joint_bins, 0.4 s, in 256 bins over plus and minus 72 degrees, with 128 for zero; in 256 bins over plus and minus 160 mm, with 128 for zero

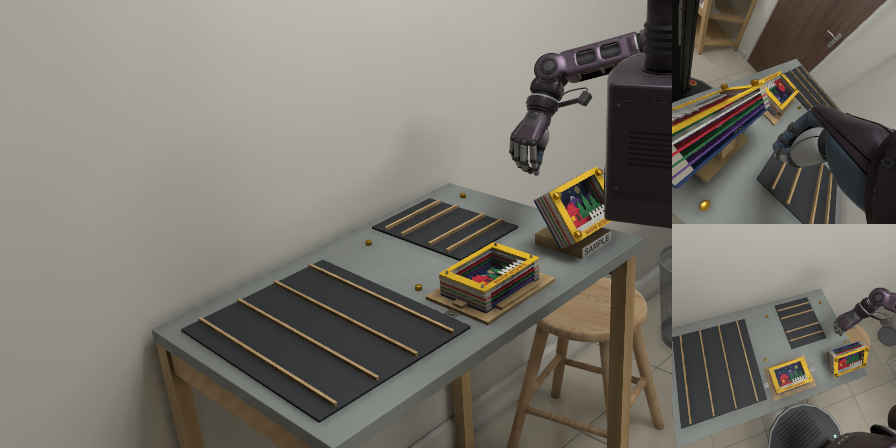R joints 93 88 -107 102 125 -64 -79, 366 -338 145, 0 0 -100, 17 99 0, 0, tips 12 36 104, 18 45 105, 4 44 105, -10 42 102, -23 44 92. Torso joints 685. Base. Camera -205 1254 834, 51 -75 -42, -85 -51 -11

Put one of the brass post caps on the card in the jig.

115 128 121 114 137 135 103 66 128 116 129 128 137 129 128 137 128 128 137 128 127 137 128 128 128 128 128
